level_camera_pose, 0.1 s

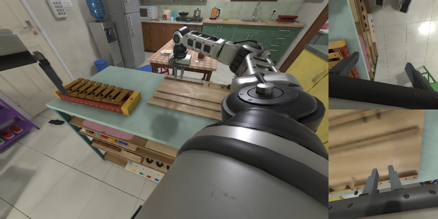R 85 317 607, 5 99 16, -95 -1 31, 25. L -287 155 180, 0 100 0, -63 0 -78, 110. Base. Head -51 44. Camera 429, 0 70 71, 100 0 0
R521579402505599516405499531025 L428539295500600500437500422110 B500500500 E500500

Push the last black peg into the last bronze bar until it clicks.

R533579407506598518405499532025
